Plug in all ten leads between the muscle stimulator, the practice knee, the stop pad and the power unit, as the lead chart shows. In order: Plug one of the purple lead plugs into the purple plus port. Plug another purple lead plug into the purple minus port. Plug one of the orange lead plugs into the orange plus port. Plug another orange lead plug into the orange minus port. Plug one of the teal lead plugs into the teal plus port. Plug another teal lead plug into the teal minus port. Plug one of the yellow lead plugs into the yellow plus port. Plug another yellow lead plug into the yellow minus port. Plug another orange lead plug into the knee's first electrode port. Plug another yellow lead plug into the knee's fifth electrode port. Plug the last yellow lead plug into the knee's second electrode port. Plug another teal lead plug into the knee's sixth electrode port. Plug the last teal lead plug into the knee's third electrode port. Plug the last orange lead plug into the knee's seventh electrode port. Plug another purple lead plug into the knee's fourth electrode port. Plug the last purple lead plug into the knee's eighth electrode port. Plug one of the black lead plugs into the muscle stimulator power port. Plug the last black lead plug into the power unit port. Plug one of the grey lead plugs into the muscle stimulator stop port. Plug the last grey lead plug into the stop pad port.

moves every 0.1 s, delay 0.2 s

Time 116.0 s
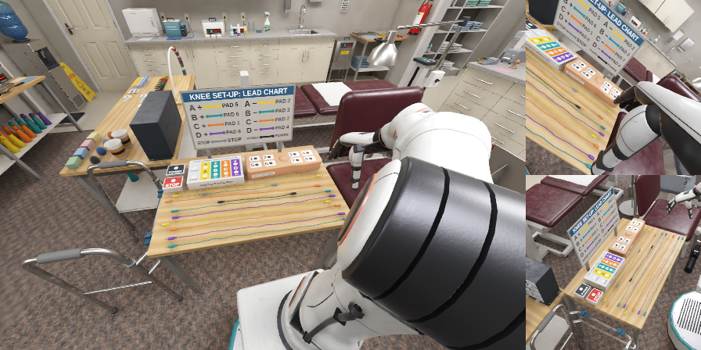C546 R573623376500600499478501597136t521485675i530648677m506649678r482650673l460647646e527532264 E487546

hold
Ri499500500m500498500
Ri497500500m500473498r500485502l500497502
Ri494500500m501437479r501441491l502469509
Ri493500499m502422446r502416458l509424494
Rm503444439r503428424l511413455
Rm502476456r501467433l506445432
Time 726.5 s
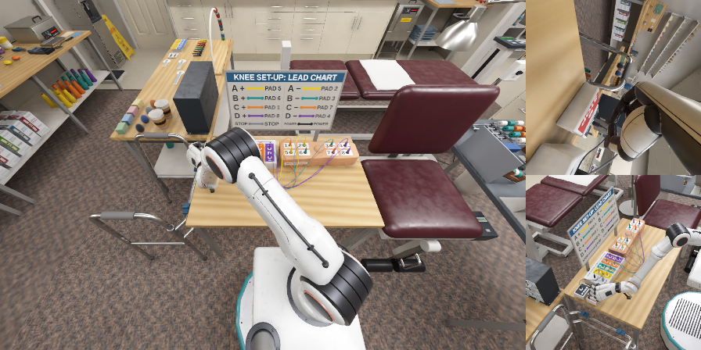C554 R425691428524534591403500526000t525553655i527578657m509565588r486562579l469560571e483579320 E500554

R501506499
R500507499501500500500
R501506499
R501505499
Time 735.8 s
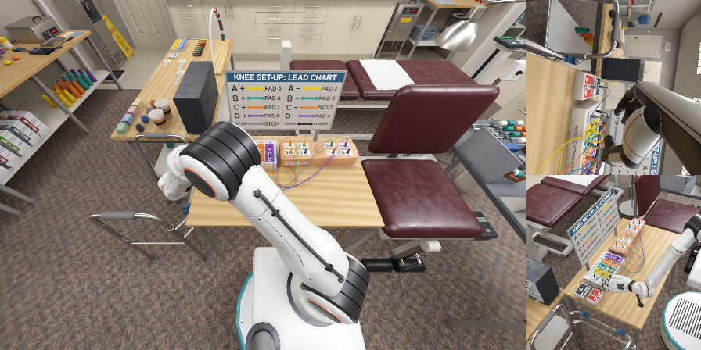C554 R445674394565556552442493581033t522529661i522604662m508562606r486557594l470555585e483558298 E500554

hold
hold
hold
hold
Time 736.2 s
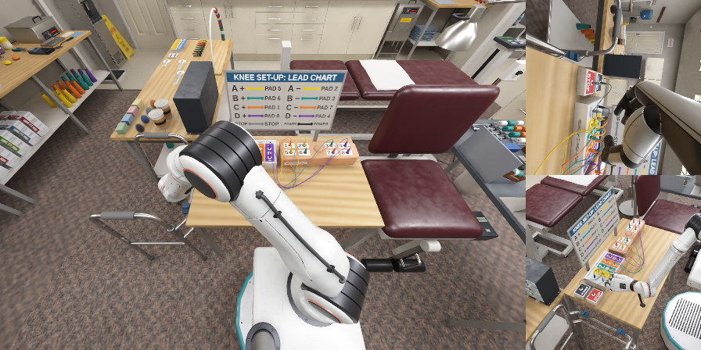C554 R447674392566556550444494582033t522529661i522604662m508562606r486557594l470555585e484557297 E500554

hold
hold
hold
hold
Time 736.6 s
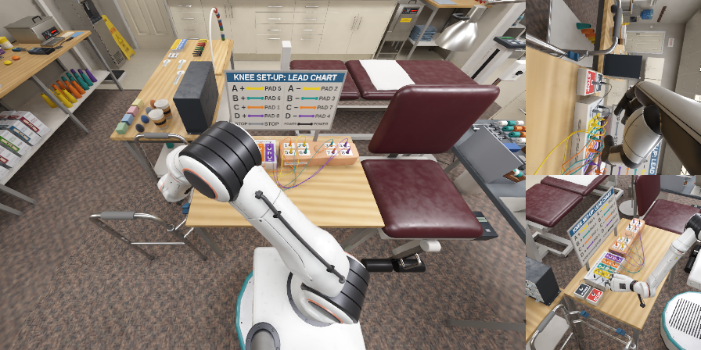C554 R447674392566556549444494582033t522529661i522604662m508562606r486557594l470555585e484557297 E500554

hold
hold
hold
hold
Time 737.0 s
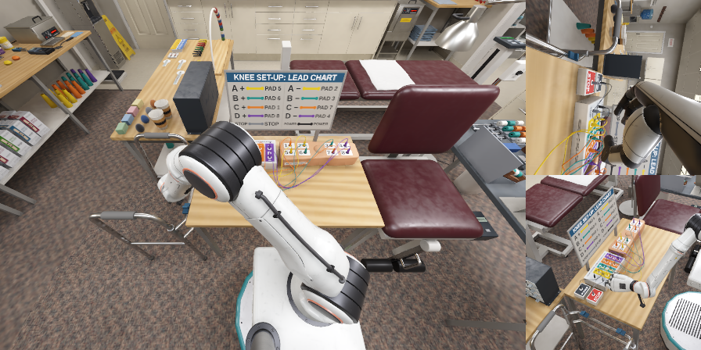C554 R447674392566556549444494582033t522529661i522604662m508562606r486557594l470555585e484557297 E500554

done
